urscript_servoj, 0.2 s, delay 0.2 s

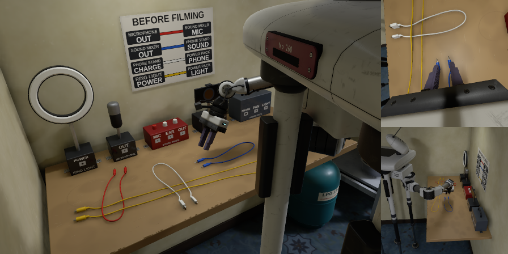R joints 39 101 -96 124 -64 55 139, 559 254 75, -24 45 -86, 89 45 -1, 25. Torso joints 635. Base. Camera -315 352 583, 90 -5 -44, -9 -99 -7
servoj([0.6770, 1.7647, -1.6680, 2.1575, -1.1089, 0.9637, 2.4273])
rq_move(197)
set_torso([0.635])
set_base([0.000, 0.000, 0.0000])

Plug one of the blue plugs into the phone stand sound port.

servoj([0.6411, 1.7114, -1.7566, 2.1192, -1.1746, 0.9065, 2.4010])
